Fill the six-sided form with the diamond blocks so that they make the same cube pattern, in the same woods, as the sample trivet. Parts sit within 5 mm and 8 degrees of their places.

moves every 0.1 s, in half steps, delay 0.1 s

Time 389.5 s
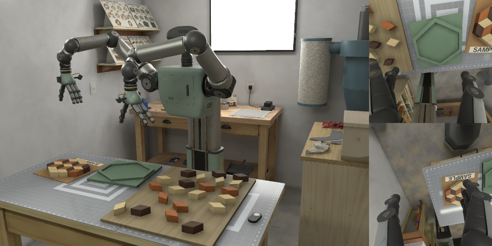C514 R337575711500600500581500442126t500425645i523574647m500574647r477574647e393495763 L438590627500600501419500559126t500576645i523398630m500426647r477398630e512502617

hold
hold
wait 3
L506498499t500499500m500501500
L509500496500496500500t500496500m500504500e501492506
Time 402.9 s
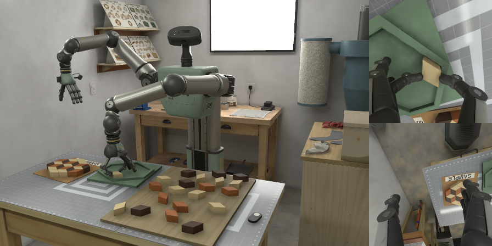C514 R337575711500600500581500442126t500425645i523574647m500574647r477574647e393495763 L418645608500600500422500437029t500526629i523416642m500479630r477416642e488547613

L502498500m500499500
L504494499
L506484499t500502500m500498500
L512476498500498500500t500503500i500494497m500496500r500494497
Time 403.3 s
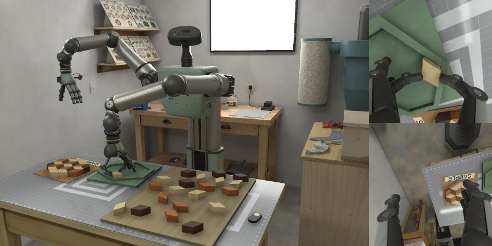C514 R337575711500600500581500442126t500425645i523574647m500574647r477574647e393495763 L418645608500600500422500437031t500526629i523416642m500478630r477416642e488547613

L524468489500492500500t500506500i500489493m500493500r500488493
L540466474500486500500t500504500i500488492r500487491
L561470456500484500500i500489492r500491493
L577478445500484500500i500492494
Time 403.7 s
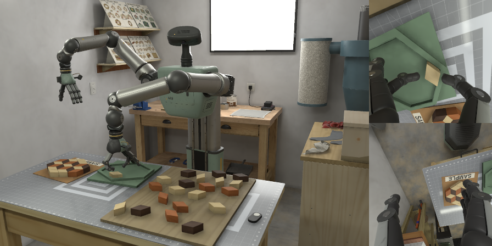C514 R337575711500600500581500442126t500425645i523574647m500574647r477574647e393495763 L424638604500600500427500432041t500531629i523405635m500472630r477404635e493543609

L588484439500482500500i500495496r500497498
L593488434500482500500
L593492434500482500500i500498498r500496497
L593494434500482500500i500499499r500495496e578492469
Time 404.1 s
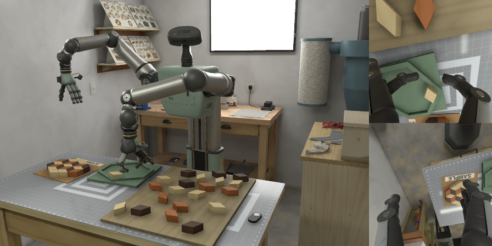C514 R337575710500600500581500442126t500425645i523574647m500574647r477574647e393495763 L442635590500600500436500423043t500531629i523398630m500471630r477402633e510540599

L593494434500482500500e577488476
L595494433500482500500e575498478
L593496434500484500500e572502483
L593498434500484500500
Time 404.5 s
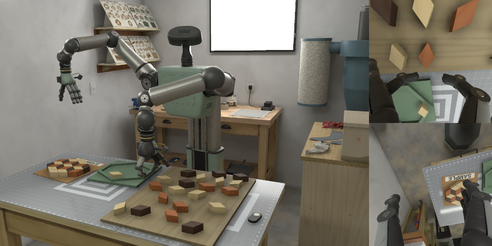C514 R337575711500600500581500442126t500425645i523574647m500574647r477574647e393495763 L462634575500600500447500415043t500531629i523398629m500471630r477398630e529538592

L593498434500482500500
L593498434500482500500
L593500434500482500500
L592502434500482500500
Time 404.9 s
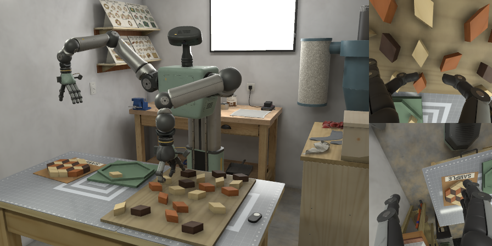C514 R337575711500600500581500442126t500425645i523574647m500574647r477574647e393495763 L482634561499600500459500409043t500531629i523398629m500471630r477398629e545539590

L593504434500482498500e541504501
L593504434500484498500e535502502
L592504434498484500500e531506500
L590506436498482500500
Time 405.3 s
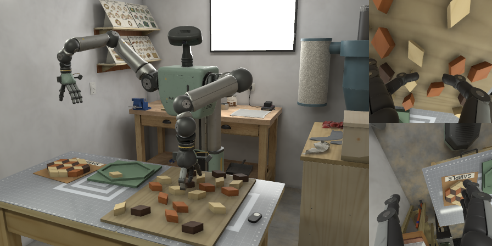C514 R338575710500600500581500442126t500425645i523574647m500574647r477574647e393495763 L501635546500600500471500404043t500531629i523398629m500471630r477398629e555540590

L588508439500482500500
L581510442500482500500
L565514453500484500500
L551514466498486498500
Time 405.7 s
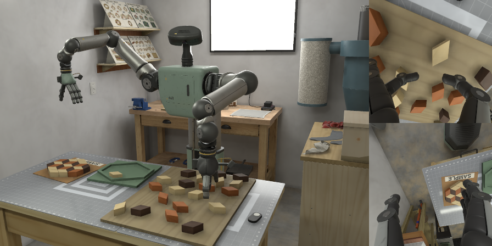C514 R338575710500600500581500442126t500425645i523574647m500574647r477574647e393495763 L519638532499600500484500401043t500531629i523398629m500471630r477398629e561543590

L533510480498490498500
L519508490498494500500
L507504497
L504500501500498500500
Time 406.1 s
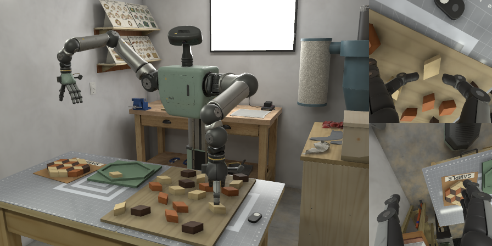C514 R338575710500600500581500442126t500425645i523574647m500574647r477574647e393495763 L525640528499600500490500400043t500531629i523398629m500471630r477398629e561545590

L500498502
hold
hold
hold
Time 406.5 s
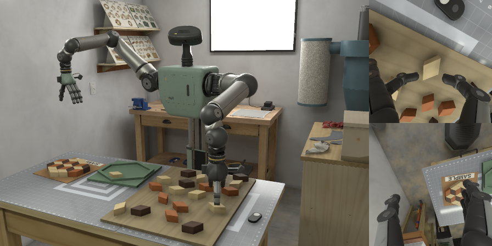C514 R338575710500600500581500442126t500425645i523574647m500574647r477574647e393495763 L525640528500600500491500400043t500531629i523398629m500471630r477398629e561546590

hold
L501498504
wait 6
L498510502
L498520500
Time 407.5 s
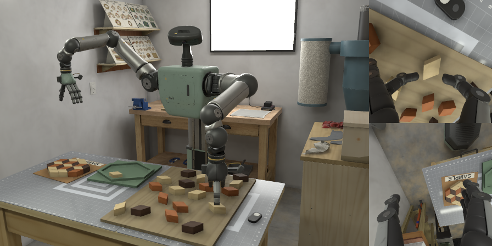C514 R338575710500600500581500442126t500425645i523574647m500574647r477574647e393495763 L525641528500600500491500400043t500531629i523398629m500471630r477398629e561546590

L500524500
L500520502t500497500m500502500
L500512502t500494500m500505500
L501506504t500494500
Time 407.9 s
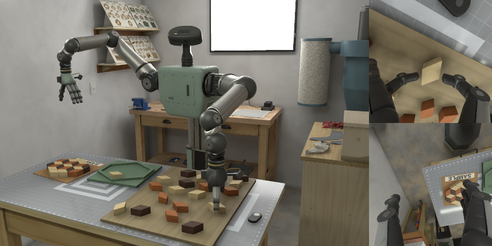C514 R338575710500600500581500442126t500425645i523574647m500574647r477574647e393495763 L525646527500600500491500400041t500530629i523398629m500472630r477398629e559548589

Lm500505500
Lt500497500m500505500
Lm500505500
Lt500502500m500501500
Lt500500498i500503503m500504498r500502502
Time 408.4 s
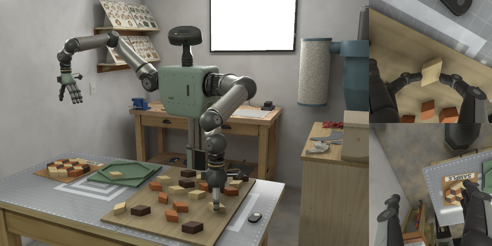C514 R338575710500600500581500442126t500425645i523574647m500574647r477574647e393495763 L525646528500600500491500400031t500526630i523398629m500477631r477398629e559549589

Lt500499498i500506505r500505504
Lt500496498i500506505m500505498r500506505
L502498502t500497499i500506505r500506505
Li500506505r500506505
L502494502i500506504r500506504
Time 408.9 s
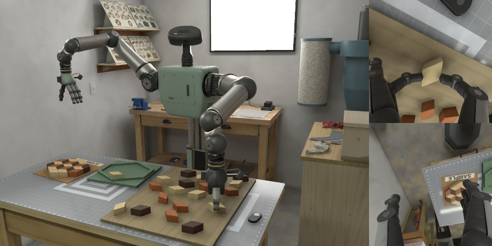C514 R338575710500600500581500442126t500425645i523574647m500574647r477574647e393495763 L525646528500600500491500400030t500526628i523403634m500479630r477403634e559549589

L500488502t500497499i500502502m500504499r500503502
L500474502t500496499r500501501
L501462504i500502501r500503502
L496454509
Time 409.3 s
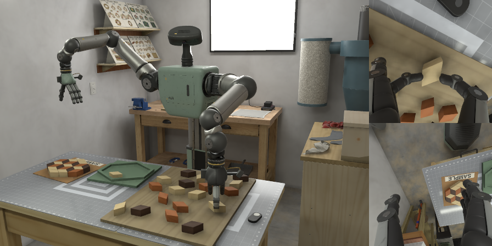C514 R338575710500600500581500442126t500425645i523574647m500574647r477574647e393495763 L525644527500600500491500400030t500526629i523408638m500479630r477408638e560547590

L486454515m500505498r500501500
L471464528500496498500i500503502r500501500
L455476543500494498500i500503502r500502501
L436482559500494500500r500504502e492484501
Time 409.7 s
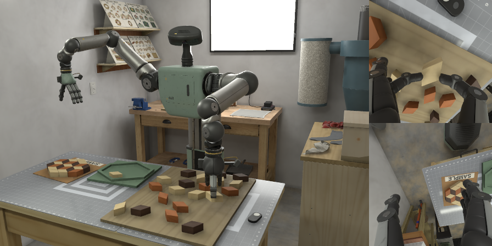C514 R338575710500600500581500442126t500425645i523574647m500574647r477574647e393495763 L521635530500600500492500400030t500525629i523411640m500478630r477411639e561543590

L422488572e486486501
L417490577500496500500e475490498
L416492575500494500500e465486498
L416492575502494500500e453482499
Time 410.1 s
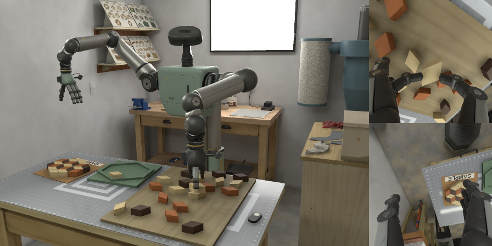C514 R338575710500600500581500442126t500425645i523574647m500574647r477574647e393495763 L505632544500600499496499400029t500525629i523413641m500478630r477415641e560540591

L417494577502494500500e451488499
L414496575500494502500e449494499
L416496575500496502500e442486503
L418496574500496500500e432480507
